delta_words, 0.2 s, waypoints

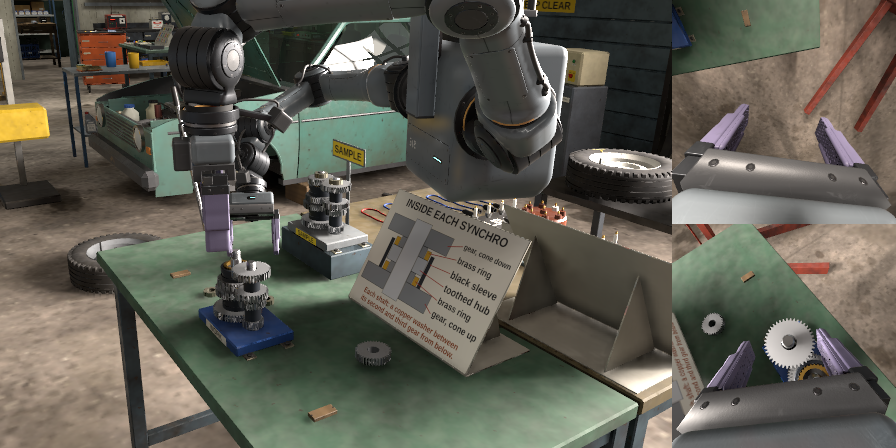R -171 526 1293, 8 77 -63, -99 0 -13, 88. L -149 286 775, 0 100 0, 22 0 -97, 94. Base. Camera 732, 0 34 94, 100 -1 0

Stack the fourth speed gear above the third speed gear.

R right 20 down 1 near 23 tipaway 1 ccw 8 L right 0 B500500500
